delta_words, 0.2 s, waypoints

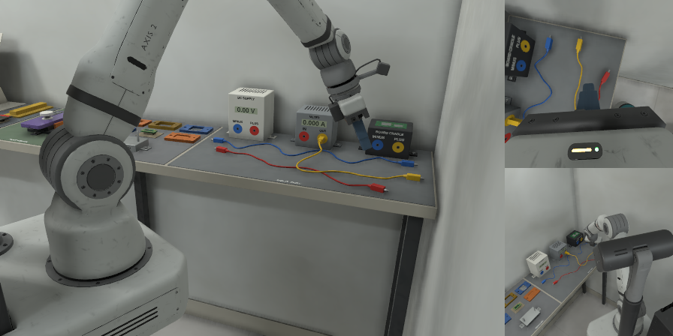R 255 305 899, 42 91 -2, -4 0 -100, 0. Base. Camera 399, 0 38 93, 100 -1 0

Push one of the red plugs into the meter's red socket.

R right 3 down 4 near 6 cw 3 open 15
